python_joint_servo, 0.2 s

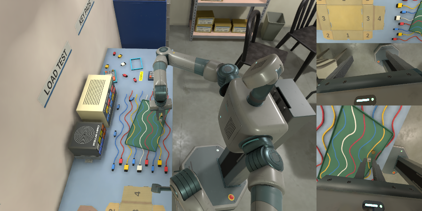R joints 75 46 -78 133 -97 98 -6, 444 -196 43, 0 0 -100, -100 -2 0, 23. L joints 115 65 -85 125 -65 106 -115, 430 337 273, 0 0 -100, 0 -100 0, 128. Torso joints 698. Base. Camera 512 476 1119, -5 -58 -81, -100 10 -1
right.servo_j([1.310, 0.810, -1.355, 2.325, -1.688, 1.707, -0.101])
right.gripper.move(0.023)
left.servo_j([2.004, 1.128, -1.477, 2.185, -1.128, 1.848, -2.011])
left.gripper.move(0.128)
torso.move(0.698)
base.move(0.000, 0.000, 0.000)

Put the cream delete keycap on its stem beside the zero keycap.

right.servo_j([1.287, 0.809, -1.368, 2.317, -1.721, 1.694, -0.109])
